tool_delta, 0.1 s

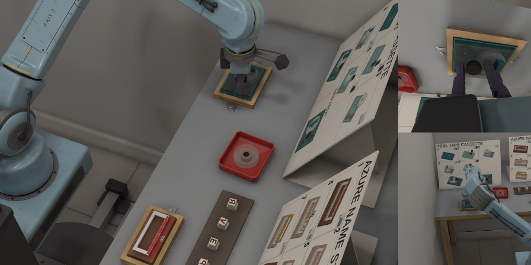R 33 1105 1016, 1 100 0, 6 0 100, 32. Camera 1146, -4 78 62, 100 6 0

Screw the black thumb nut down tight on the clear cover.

R492502499500500442500
